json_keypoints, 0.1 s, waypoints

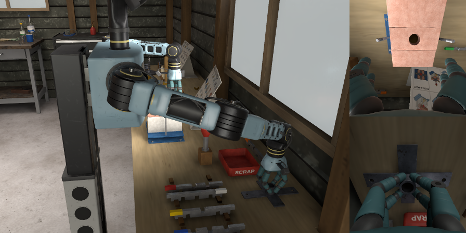R 564 -147 30, 0 0 -100, -100 -1 0, 5, tips 19 -10 130, 19 11 131, -19 14 131, -19 -14 131. L 292 419 211, 0 0 -100, -1 100 0, 112, tips 19 79 124, 19 -78 124, -19 -78 124, -19 79 124. Base. Camera 84 -1019 677, 14 92 -37, 99 -14 0
{"right": {"points": [564.1, -147.5, 149.8, 577.0, -147.3, 29.8, 551.6, -147.5, 29.8], "thumb": [19.2, -10.4, 130.1], "index": [18.6, 11.2, 130.7], "middle": [-18.6, 13.7, 131.0], "ring": [-18.6, -14.2, 130.6]}, "left": {"points": [292.4, 418.3, 331.0, 291.4, 484.4, 211.2, 292.8, 352.8, 210.9], "thumb": [18.7, 78.8, 123.6], "index": [18.6, -78.1, 123.5], "middle": [-18.6, -78.1, 123.7], "ring": [-18.6, 78.6, 123.6]}, "base": [0.0, 0.0, 0.000]}

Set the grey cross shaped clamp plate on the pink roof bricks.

{"right": {"points": [561.5, -154.4, 214.2, 571.4, -154.0, 94.2, 551.4, -154.0, 94.2], "thumb": [18.3, -2.3, 126.7], "index": [18.6, -2.7, 124.4], "middle": [-18.6, -2.5, 124.0], "ring": [-18.6, 1.6, 123.8]}, "left": {"points": [291.4, 418.7, 331.1, 291.2, 484.5, 211.1, 292.5, 352.8, 211.2], "thumb": [18.7, 77.9, 123.5], "index": [18.6, -78.3, 123.1], "middle": [-18.6, -78.1, 124.1], "ring": [-18.6, 77.7, 123.4]}, "base": [-0.5, 0.6, 0.000]}
